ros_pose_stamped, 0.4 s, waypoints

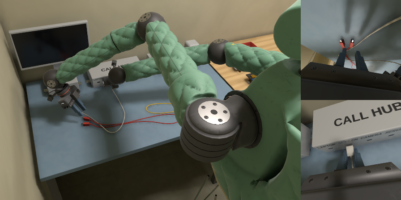R 892 278 37, 67 -1 -75, 0 -100 0, 20. L 708 477 63, -30 -44 -85, 82 -58 1, 28. Base. Camera -269 585 1042, 65 -32 -69, -39 -92 5
right_pose: {position: {x: 0.8918, y: 0.2779, z: 0.0373}, orientation: {x: 0.934, y: -0.001, z: 0.356, w: 0.003}}
right_gripper: {position: 0.0199}
left_pose: {position: {x: 0.7083, y: 0.4774, z: 0.0628}, orientation: {x: 0.854, y: 0.440, z: -0.243, w: 0.131}}
left_gripper: {position: 0.0279}
base: {forward: 0.0000, left: 0.0000, turn_left: 0.000}

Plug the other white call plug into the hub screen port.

right_pose: {position: {x: 0.9063, y: 0.2772, z: 0.0379}, orientation: {x: 0.933, y: -0.001, z: 0.360, w: 0.001}}
right_gripper: {position: 0.0000}
left_pose: {position: {x: 0.7083, y: 0.4773, z: 0.0628}, orientation: {x: 0.856, y: 0.436, z: -0.242, w: 0.133}}
base: {forward: 0.0001, left: 0.0002, turn_left: 0.000}
